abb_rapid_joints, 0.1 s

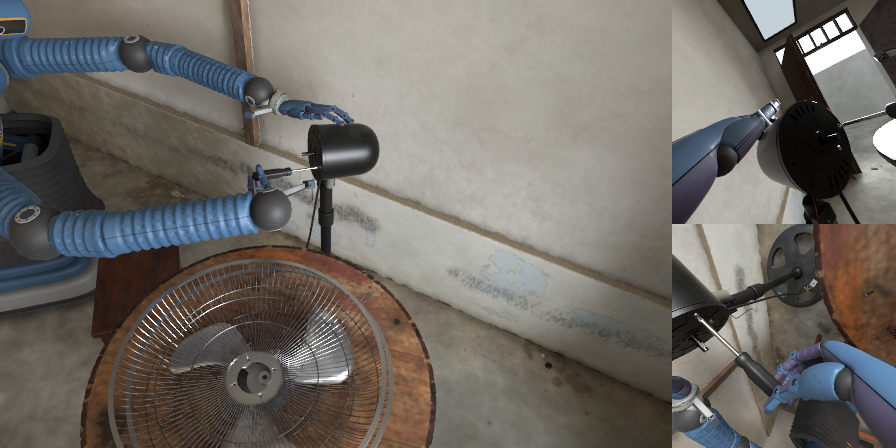R joints 134 59 -96 49 148 -104 91, 877 -587 845, -1 100 4, 0 4 -100, 21, tips 14 26 144, 24 62 143, 7 62 143, -11 46 135. L joints 127 -15 -93 36 85 -9 32, 1055 -465 816, 32 -69 -65, -65 34 -68, 15, tips 62 -120 84, 30 -147 125, -12 -153 129, -20 -142 126. Torso joints 11. Camera 765 -1476 1616, 23 65 -73, 96 -29 5
T_ROB_R: MoveAbsJ [134.0,59.4,-96.4,49.2,147.6,-103.8,90.9], vmax, fine, tool0;
T_ROB_R: g_MoveTo 20.6;
T_ROB_R: Set_thumb [13.5,26.5,144.1];
T_ROB_R: Set_index [24.4,62.0,143.2];
T_ROB_R: Set_middle [6.5,62.1,143.4];
T_ROB_R: Set_ring [-11.0,46.4,135.1];
T_ROB_L: MoveAbsJ [127.2,-15.1,-92.8,36.0,85.1,-9.0,32.4], vmax, fine, tool0;
T_ROB_L: g_MoveTo 14.6;
T_ROB_L: Set_thumb [61.5,-120.2,83.7];
T_ROB_L: Set_index [29.7,-146.8,124.6];
T_ROB_L: Set_middle [-12.3,-152.8,128.8];
T_ROB_L: Set_ring [-19.7,-141.8,126.3];
Set_torso [11.0];

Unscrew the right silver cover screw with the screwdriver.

T_ROB_R: MoveAbsJ [134.9,58.7,-96.6,48.6,146.0,-104.3,91.1], vmax, fine, tool0;
T_ROB_R: g_MoveTo 6.0;
T_ROB_R: Set_thumb [17.8,53.8,141.3];
T_ROB_R: Set_index [21.0,42.0,135.1];
T_ROB_R: Set_middle [5.3,50.5,137.9];
T_ROB_L: MoveAbsJ [126.7,-15.4,-90.9,35.6,90.2,-13.1,26.4], vmax, fine, tool0;
T_ROB_L: g_MoveTo 0.2;
T_ROB_L: Set_thumb [61.5,-120.8,83.5];
T_ROB_L: Set_index [30.2,-129.1,135.0];
T_ROB_L: Set_middle [-20.3,-138.7,135.9];
T_ROB_L: Set_ring [-15.5,-130.6,132.7];
Set_torso [9.6];
